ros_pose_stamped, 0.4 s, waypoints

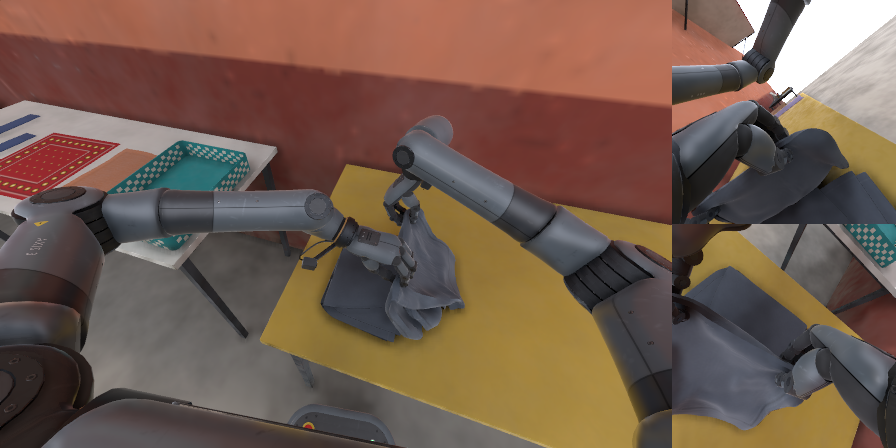R 582 -110 352, -10 -51 -85, 17 83 -52, 3, tips 17 40 122, 25 59 124, 6 60 124, -13 55 122. L 404 -76 357, -9 -50 -86, 15 85 -51, 3, tips 17 -40 122, 25 -59 124, 6 -60 125, -13 -56 122. Base. Head 9 49. Camera 128 12 828, 65 10 -75, 15 -99 0
right_pose: {position: {x: 0.5816, y: -0.1103, z: 0.3525}, orientation: {x: -0.097, y: -0.957, z: 0.271, w: 0.026}}
right_gripper: {position: 0.0029}
right_thumb: {thumb_x: 0.0165, thumb_y: 0.0403, thumb_z: 0.1219}
right_index: {index_x: 0.0246, index_y: 0.0594, index_z: 0.1242}
right_middle: {middle_x: 0.0056, middle_y: 0.0599, middle_z: 0.1241}
right_ring: {ring_x: -0.0133, ring_y: 0.0554, ring_z: 0.1217}
left_pose: {position: {x: 0.4042, y: -0.0759, z: 0.3571}, orientation: {x: -0.087, y: -0.961, z: 0.263, w: 0.024}}
left_gripper: {position: 0.0032}
left_thumb: {thumb_x: 0.0167, thumb_y: -0.0400, thumb_z: 0.1218}
left_index: {index_x: 0.0246, index_y: -0.0595, index_z: 0.1240}
left_middle: {middle_x: 0.0056, middle_y: -0.0599, middle_z: 0.1249}
left_ring: {ring_x: -0.0134, ring_y: -0.0562, ring_z: 0.1220}
base: {forward: 0.0000, left: 0.0000, turn_left: 0.000}
head: {pan: 0.151, tilt: 0.850}

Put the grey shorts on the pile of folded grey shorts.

right_pose: {position: {x: 0.5990, y: -0.0155, z: 0.2793}, orientation: {x: -0.096, y: -0.949, z: 0.299, w: 0.025}}
right_gripper: {position: 0.0000}
right_thumb: {thumb_x: 0.0199, thumb_y: 0.0633, thumb_z: 0.1111}
right_index: {index_x: 0.0237, index_y: 0.0430, index_z: 0.1175}
right_middle: {middle_x: 0.0056, middle_y: 0.0518, middle_z: 0.1205}
right_ring: {ring_x: -0.0134, ring_y: 0.0548, ring_z: 0.1210}
left_pose: {position: {x: 0.4220, y: 0.0190, z: 0.2833}, orientation: {x: -0.087, y: -0.951, z: 0.295, w: 0.023}}
left_gripper: {position: 0.0000}
left_thumb: {thumb_x: 0.0203, thumb_y: -0.0637, thumb_z: 0.1107}
left_index: {index_x: 0.0237, index_y: -0.0446, index_z: 0.1179}
left_middle: {middle_x: 0.0056, middle_y: -0.0499, middle_z: 0.1204}
left_ring: {ring_x: -0.0135, ring_y: -0.0551, ring_z: 0.1213}
head: {pan: 0.153, tilt: 0.849}
